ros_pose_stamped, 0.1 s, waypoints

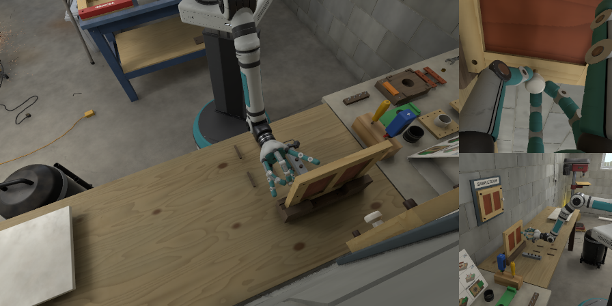R 644 538 170, 71 70 1, 49 -51 71, 22, tips 0 -20 146, 99 -32 140, 11 15 146, -11 16 146, -89 -29 145. Base. Camera 994 539 906, -43 -26 -86, -41 91 -7
pose: {position: {x: 0.6445, y: 0.5385, z: 0.1705}, orientation: {x: 0.499, y: 0.496, z: 0.711, w: 0.004}}
gripper: {position: 0.0222}
thumb: {thumb_x: 0.0000, thumb_y: -0.0196, thumb_z: 0.1460}
index: {index_x: 0.0995, index_y: -0.0323, index_z: 0.1403}
middle: {middle_x: 0.0114, middle_y: 0.0148, middle_z: 0.1462}
ring: {ring_x: -0.0107, ring_y: 0.0157, ring_z: 0.1462}
little: {little_x: -0.0893, little_y: -0.0286, little_z: 0.1453}
base: {forward: 0.0000, left: 0.0000, turn_left: 0.000}

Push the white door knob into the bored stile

pose: {position: {x: 0.6456, y: 0.5391, z: 0.1706}, orientation: {x: 0.498, y: 0.496, z: 0.711, w: 0.004}}
gripper: {position: 0.0078}
thumb: {thumb_x: 0.0000, thumb_y: -0.0099, thumb_z: 0.1408}
index: {index_x: 0.1001, index_y: -0.0324, index_z: 0.1401}
middle: {middle_x: 0.0055, middle_y: 0.0088, middle_z: 0.1423}
ring: {ring_x: -0.0044, ring_y: 0.0084, ring_z: 0.1418}
little: {little_x: -0.0891, little_y: -0.0285, little_z: 0.1454}
base: {forward: 0.0002, left: 0.0001, turn_left: 0.000}
